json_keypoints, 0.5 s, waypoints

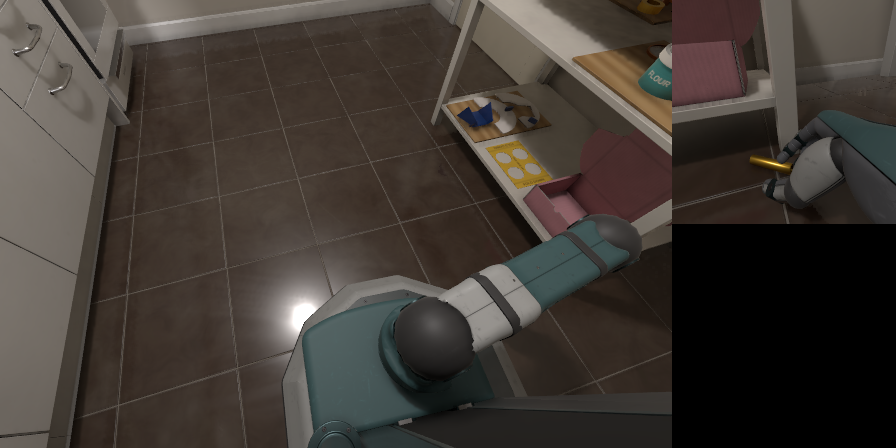R 235 -537 52, 62 -40 -67, -47 -88 10, 14, tips 16 26 124, 15 67 125, 6 43 74. Base. Head -12 58. Camera 7 159 964, 51 -10 -85, -20 -98 0
{"arm": {"points": [160.3, -488.4, 132.1, 243.1, -522.0, 50.3, 227.3, -551.8, 53.5], "thumb": [15.5, 26.3, 124.2], "index": [15.5, 66.8, 125.2], "middle": [6.1, 43.5, 74.2]}, "base": [0.0, 0.0, 0.000], "head": [-0.202, 1.019]}

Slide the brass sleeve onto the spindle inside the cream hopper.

{"arm": {"points": [139.0, -504.1, 113.2, 226.8, -544.7, 40.2, 208.2, -572.7, 41.1], "thumb": [15.4, 26.5, 124.1], "index": [15.4, 67.0, 125.2], "middle": [6.0, 43.5, 73.9]}, "head": [-0.200, 1.020]}
